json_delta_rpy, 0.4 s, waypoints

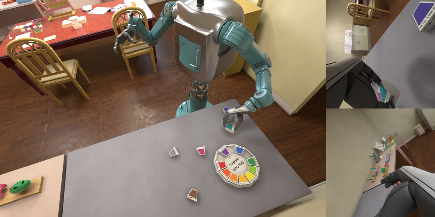R 465 -174 407, 32 94 -14, 92 -34 -19, 96, tips 15 -12 123, 21 106 124, 4 106 125. L 236 460 81, 55 31 -78, -50 87 0, 26, tips 15 -18 124, 15 -73 125, 7 -45 63. Base. Camera 733 652 867, -29 -54 -79, -80 59 -11

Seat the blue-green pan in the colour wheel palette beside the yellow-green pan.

{"right": {"position": {"x": 0.0, "y": -0.1, "z": -0.3}}, "left": {"position": {"x": 18.4, "y": 70.1, "z": 0.5}, "rotation": {"roll": 0.6, "pitch": -0.1, "yaw": 25.9}, "grip": 0.11, "thumb": {"thumb_x": 0.9, "thumb_y": -11.5, "thumb_z": -1.8}, "index": {"index_x": 1.2, "index_y": 10.8, "index_z": -1.9}, "middle": {"middle_x": 0.0, "middle_y": -0.1, "middle_z": 0.0}}, "base": {"forward": 0.1, "left": 0.0, "turn_left": 0.0}}
